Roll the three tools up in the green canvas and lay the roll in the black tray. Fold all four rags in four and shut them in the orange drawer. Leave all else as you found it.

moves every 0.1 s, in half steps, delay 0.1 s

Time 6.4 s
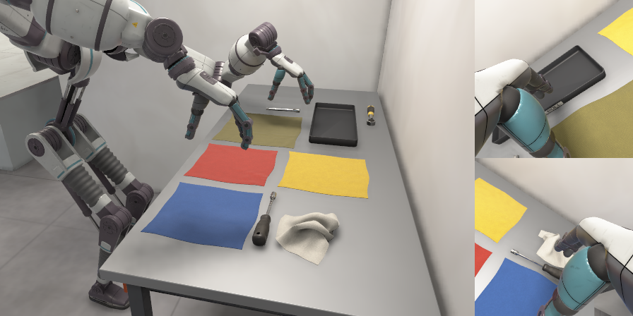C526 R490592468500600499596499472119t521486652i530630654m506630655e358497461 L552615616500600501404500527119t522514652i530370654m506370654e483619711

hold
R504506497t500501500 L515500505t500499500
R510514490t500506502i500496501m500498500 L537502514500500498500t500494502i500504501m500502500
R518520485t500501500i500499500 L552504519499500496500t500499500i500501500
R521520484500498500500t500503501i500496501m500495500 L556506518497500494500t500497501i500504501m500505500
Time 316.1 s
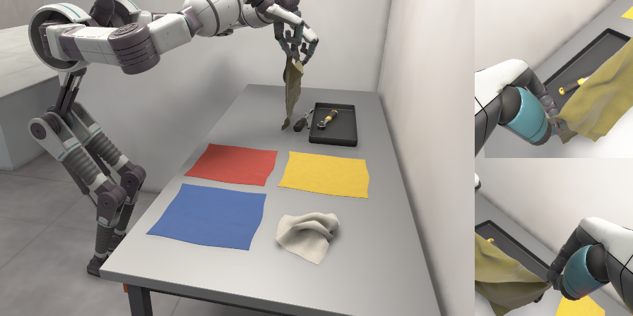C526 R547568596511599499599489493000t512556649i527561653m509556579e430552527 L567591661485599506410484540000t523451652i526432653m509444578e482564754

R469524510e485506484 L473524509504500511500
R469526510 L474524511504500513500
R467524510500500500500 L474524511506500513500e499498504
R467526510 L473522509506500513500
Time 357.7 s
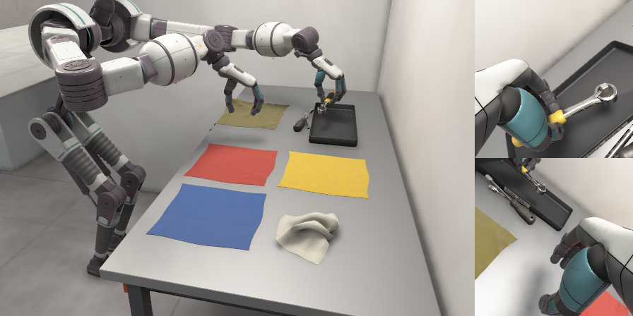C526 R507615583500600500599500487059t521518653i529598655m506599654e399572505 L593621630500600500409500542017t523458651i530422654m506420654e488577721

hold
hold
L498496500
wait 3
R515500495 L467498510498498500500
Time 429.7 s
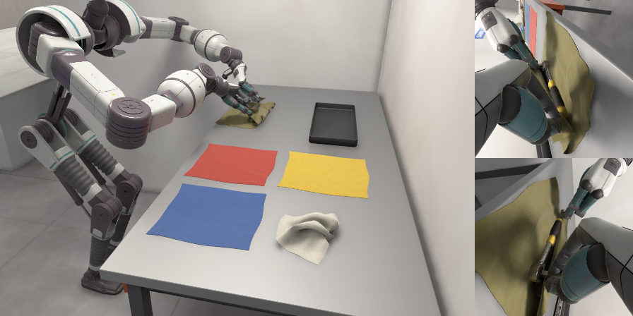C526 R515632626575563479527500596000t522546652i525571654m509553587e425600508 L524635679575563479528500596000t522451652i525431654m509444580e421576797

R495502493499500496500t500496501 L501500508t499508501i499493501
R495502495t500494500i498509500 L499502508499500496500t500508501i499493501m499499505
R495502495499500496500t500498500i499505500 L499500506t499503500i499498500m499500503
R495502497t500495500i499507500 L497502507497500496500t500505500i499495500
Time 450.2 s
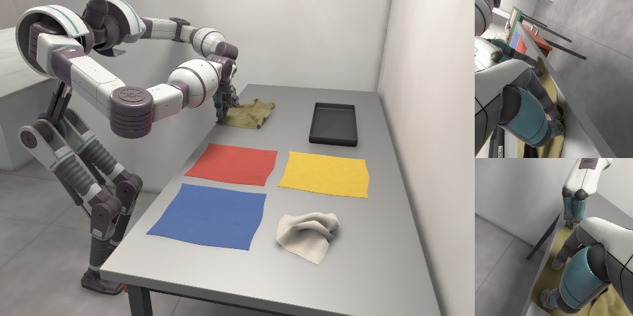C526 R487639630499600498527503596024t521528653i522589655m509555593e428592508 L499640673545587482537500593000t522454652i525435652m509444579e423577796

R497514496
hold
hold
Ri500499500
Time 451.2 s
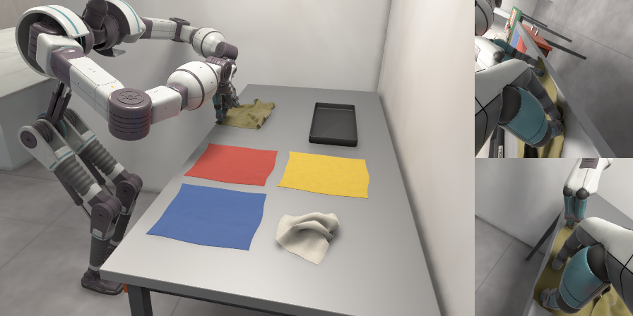C526 R487640631500600499528501596022t521529653i522588654m509555593e428593507 L499640673546587482537500593000t522454652i525435652m509444579e423577796

R502512502t502520495i503481496m500500496
R503508504t501514496i502487497m500500496
Rt500508498i501492498m500500496
R502506502i501493499m500500496
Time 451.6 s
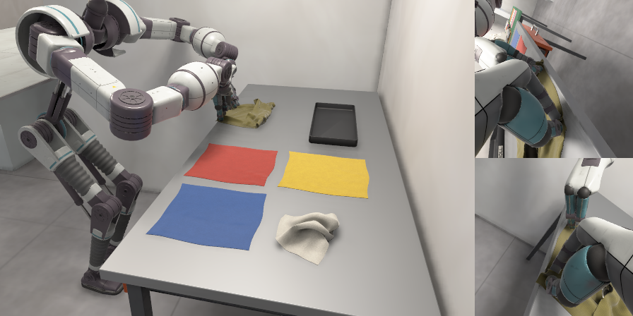C526 R487641631499600498527502596000t523549649i525570650m509555587e428593508 L499640673545587482537500593000t522454652i525435652m509444579e423577796

R503506504t500505499i501494499m500500496
R503506504t500505499i501495499m500500496
R503506504t499504500i500496500m500500496
R503506504
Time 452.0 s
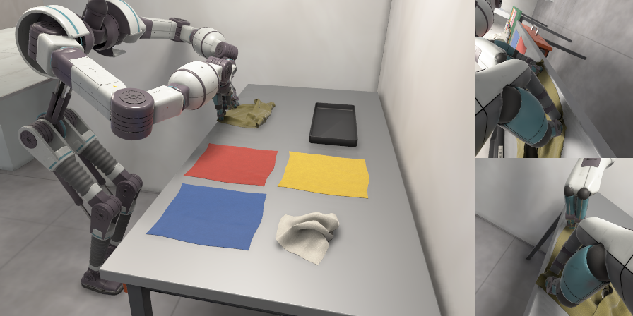C526 R487641632499600498527502596000t523548650i525568651m509555582e429593509 L499640673545587482537500593000t522454652i525435652m509444579e423577796

R503508504t500506499i501496499m500501498
R503508504t500508498i501495499
R503508504i501496499
R503508506t500510497i501493498
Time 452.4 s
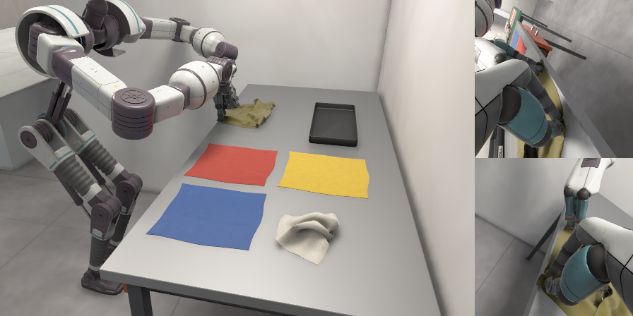C526 R487640632499600498527502596000t523548651i525568652m509556579e429593509 L499640673546587482537500593000t522454652i525435652m509444579e423577796

R504508509t501516494i502488495
R506508511t501517494i502487495
R504508509
Ri502486495
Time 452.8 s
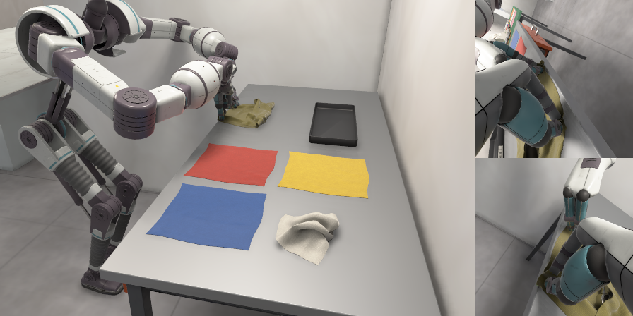C526 R488640634499600498527502596000t523548651i525567652m509556579e430593510 L499640673546587482537500593000t522454652i525435652m509444579e423577796

Rt501517494
hold
Rt501518493
Ri503486494
hold
hold
Rt501518494
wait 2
Ri502485494
hold
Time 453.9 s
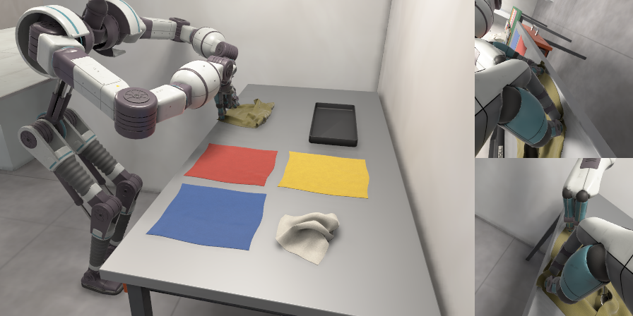C526 R488640634500600498528502596000t523548652i526568653m509556579e431594511 L499640673545587482537500593000t522454652i525435652m509444579e423577796

Rt501518493 L502510500
R504498499500500502500 L506498499501498506500
R508482499501502506500e506486501 L512484498504496511500
R514470497503502508500e508480501 L516470497507496515500t502482494i502513495
R514464497503502508500 L513464496507496517500t501488497i501506498m500500499e531504482
R513468496503502508500 L515466495507496517500t501493498i500503499e533502482
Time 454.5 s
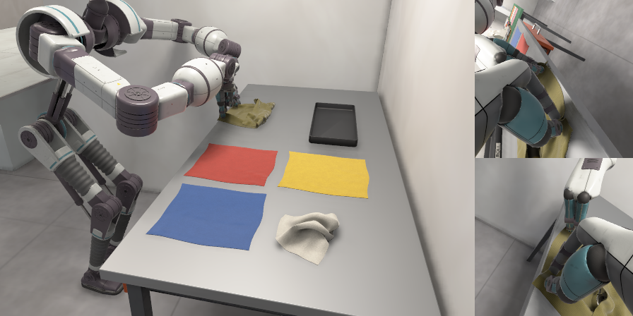C526 R489637634496600499528502596000t524549652i527568653m509556579e432591511 L501638673540590485536500593000t522454652i525435652m509444579e426579794

R515466495503502506500 L518470497507496515500t501492498
R519472494503502508500 L518474497507496515500
R519474494503502508500 L520474496505496515500
R519476494503502508500 L521478494505496515500m500500501
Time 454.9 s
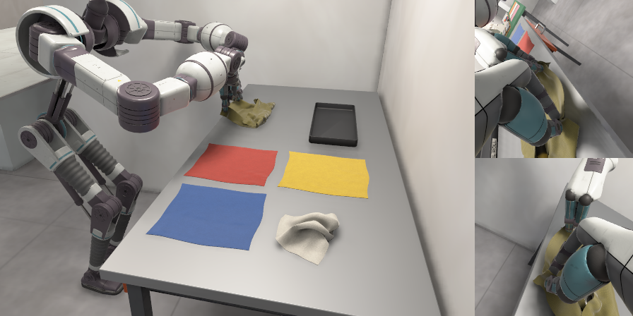C526 R492630633491600501529501596000t523549652i527568653m509556579e433589512 L504631673530595490533500594000t521453652i525434653m509444578e432579790

R519476494503502508500 L521480494507496515500
R522480496504502509500 L521480494507496517500
R526482495502504512500 L524480496508494519500
R530482495502504512500 L526484495506494521500
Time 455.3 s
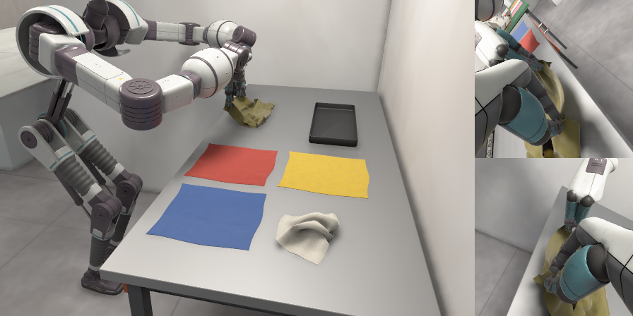C526 R496625632485599504531501595000t523549652i527568653m509556579e435588513 L508627672519598494530500595000t521453652i525434653m509444579e440581785

R531482492502504512500 L529484493506494521500
R533484492503504514500 L531486492508494519500
R535484492503504514500e515488516 L533486492508492519500i501505499
R537486491502504512500 L533490492506492521500
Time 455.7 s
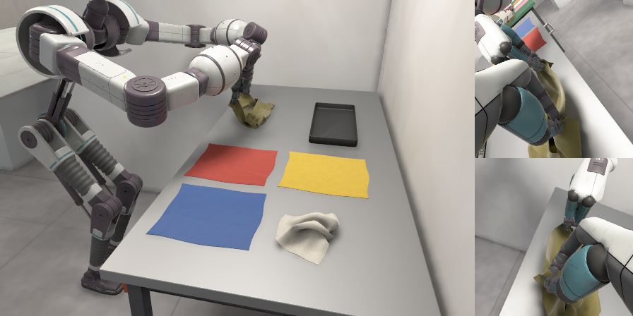C526 R502621631476597506533502594000t523549652i527568653m509556579e438587517 L513623671504600499526500597000t521453652i525434653m509444579e448583778

R535490490502504512500 L533490492506494521500t501492497
R533494492503504514500 L531494492508494519500t501488496i501509497
R533496490503504514500 L531494492508492519500t502486495i502511496
R533498492502504512500 L529500493508492519500t502484495i502513495
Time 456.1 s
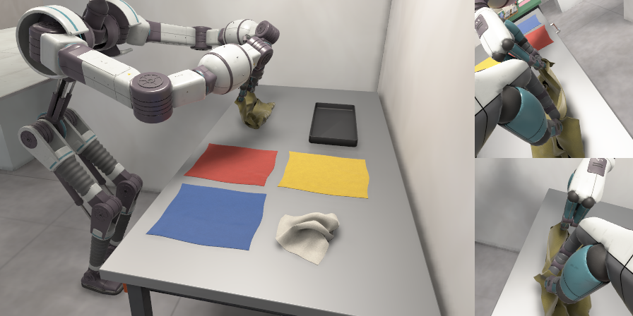C526 R509619629467594509536503593000t523549652i527568653m509556579e441585521 L519621670489599503521499598000t521453652i525434653m509444579e456584769

R531502492500506512500 L529502493507492517500t502486495i502511496e532496464
R531506492500508512500 L529506493509492515500t502483494i502513495e528494466
R531508490499508514500 L531506492509492515500t503481493i503515494
R531510492499506514500 L529508491509492515500
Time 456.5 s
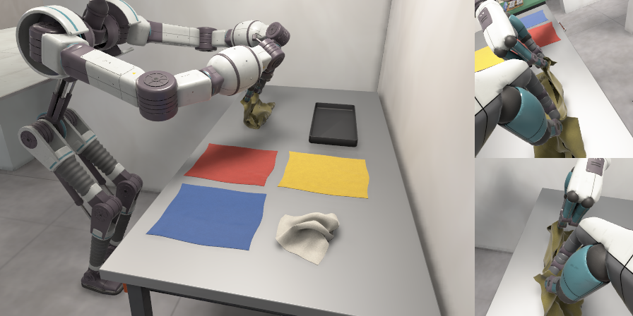C526 R515619628459590512539506592000t523549652i527568653m509556579e444585525 L525621668476597507516497599000t521453652i525434653m509444579e463584761

R529514493500506512500 L529510491507492515500t502486495i502511496m500500499
R527514493500506512500 L527512493507492515500t502483494i501513495
R527516491498508513500e515498524 L527512493509492515500t502486495i501511496
R525514493499508514500e515496526 L525512491509492515500t502483494i502513495
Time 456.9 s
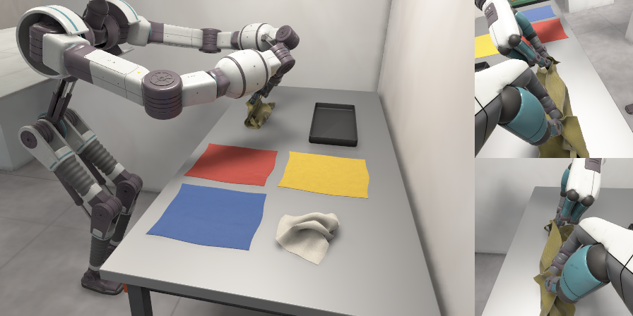C526 R521621626451586514542510590000t523549652i527568653m509556579e447586531 L530623667465593510510493599000t521453652i525434653m509444578e468585753

R523514494501506514500e513498524 L523512492509492515500t503481493i503516494
R521516492500506512500 L521514494508494513500i503515494
R519516494500504510500 L521514494508494513500t503480493i503516493
R519516494498504511500t501518493 L519516494508496513500t503482494i502514494
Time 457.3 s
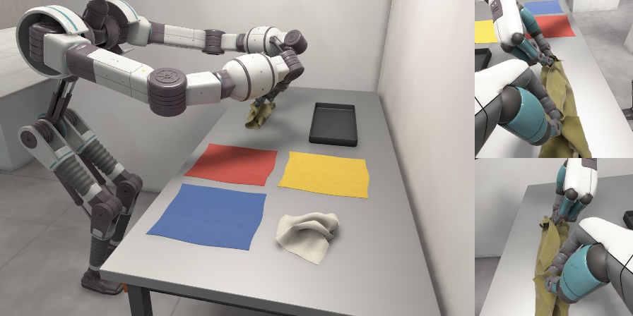C526 R525624625443580516546514588000t523549652i527568653m509556579e450586536 L535625666454588513506488599000t521453652i526435653m509444578e473585745

R519516494498504513500 L517518495506496513500t502485495i501511495
R518518497498504513500 L517518495506496511500t502487496i501509497
R518518497498504513500 L517520495508494511500
R516518497500504510500i501484493 L517520495508496513500
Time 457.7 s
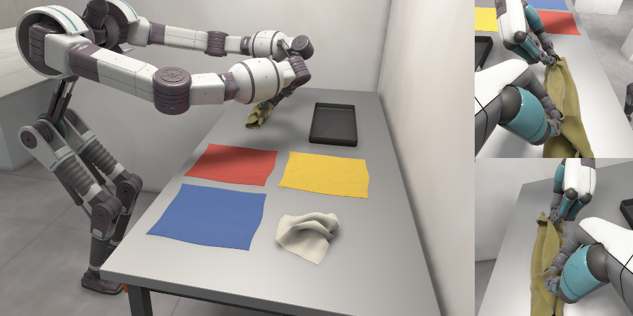C526 R529627624436575518547519586000t523549652i527568653m509556579e452586542 L538628665445582515504484599000t520453652i525434653m509444578e477586738

R513518496500504510500 L515522495508496513500
R513520496498504511500 L513522496508496513500t502489497i501507498
R511520496498504513500i503484494 L513522496508496511500i501507497
R508514499 L510516498505498507500t502490497i501507498
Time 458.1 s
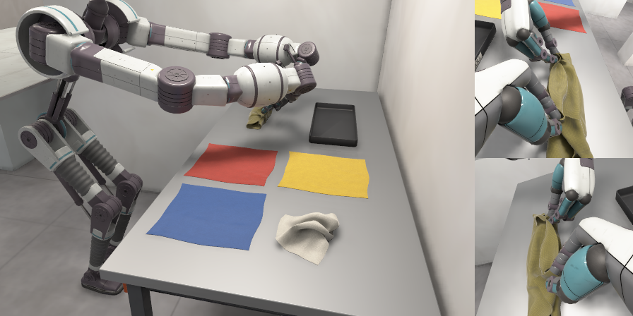C526 R532631623431570519547523585000t522549652i525568653m509556579e455587548 L541633664437576518502479598000t521453653i526434654m509444578e480587729

hold
R500500500i503483493 Lm500500501
L498498500t502489497
hold
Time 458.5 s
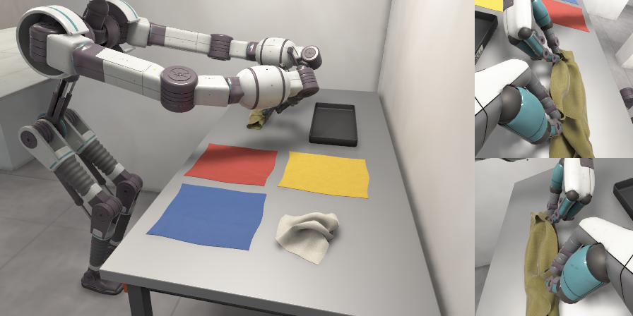C526 R532633623429567520548525584000t522549652i526568653m509556579e455588551 L542634664434573519502477597000t521453653i526434654m509444578e481587725

hold
Li501508497
hold
hold
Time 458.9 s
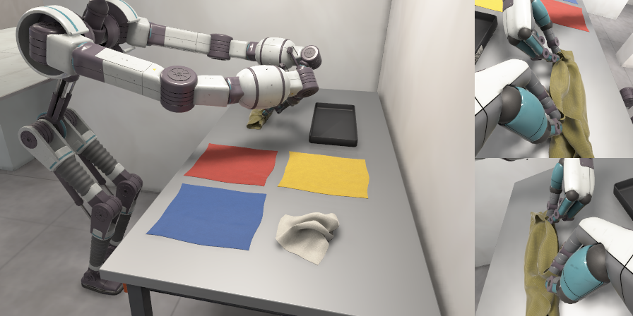C526 R532633623429567520548525584000t522549652i526568653m509556579e455588551 L542634663435573519502477597000t521453653i525434654m509444579e481587725

R502504500 L502502500
R506508499 L504508499
R508512499500500502500 L506510499
R508510499 L506508499
R506506499t501516495i501486495 L506504499t502490497i501507498m500500501
